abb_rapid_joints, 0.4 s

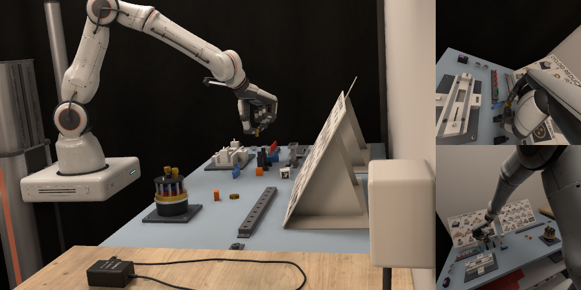R joints -12 17 108 42 43 -97, 609 245 115, 3 6 -100, 52 85 7, 3, tips 24 49 154, 26 82 157, 9 63 92, -14 59 82, -31 59 74. Torso joints 506. Base. Camera 937 -1484 424, -26 95 -19, 96 25 -9
MoveAbsJ [-11.9,17.4,108.0,42.2,42.9,-97.0], vmax, fine, tool0;
g_MoveTo 2.6;
Set_thumb [24.4,48.7,154.5];
Set_index [25.5,82.3,156.6];
Set_middle [9.4,62.9,91.6];
Set_ring [-14.4,59.3,82.0];
Set_little [-30.7,58.9,74.0];
Set_torso [506.2];
Set_base [0.0,0.0,0.0];

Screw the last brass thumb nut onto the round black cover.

MoveAbsJ [-3.0,7.0,119.7,43.1,39.0,-93.5], vmax, fine, tool0;
g_MoveTo 0.0;
Set_thumb [24.7,51.8,153.2];
Set_index [26.2,78.9,155.1];
Set_middle [9.4,62.3,91.6];
Set_ring [-14.6,58.9,82.0];
Set_little [-30.2,58.9,73.8];
Set_base [0.0,0.1,0.0];
